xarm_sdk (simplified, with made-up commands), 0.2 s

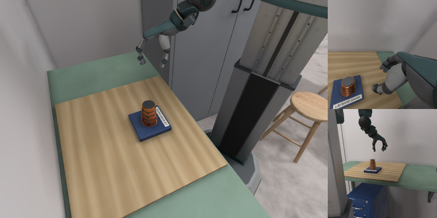R 367 -279 209, 33 9 -94, 34 -94 3, 51, tips 15 14 124, 21 79 125, 4 80 125. Base. Camera 762 80 560, -54 -42 -73, -63 78 2
arm.set_servo_cartesian([367.3, -279.1, 209.5, 178.4, -20.0, 20.5])
arm.set_gripper_position(450)
arm.move_thumb(14.9, 13.8, 123.8)
arm.move_index(21.0, 79.3, 125.0)
arm.move_middle(3.9, 79.8, 125.1)
base.move(0.0, 0.0, 0.0)

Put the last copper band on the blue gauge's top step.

arm.set_servo_cartesian([361.9, -283.6, 209.2, 178.3, -20.0, 19.7])
arm.set_gripper_position(451)
arm.move_thumb(15.0, 12.6, 124.3)
arm.move_index(21.1, 79.2, 125.1)
arm.move_middle(3.9, 79.9, 125.0)
base.move(-0.2, 0.0, 0.0)
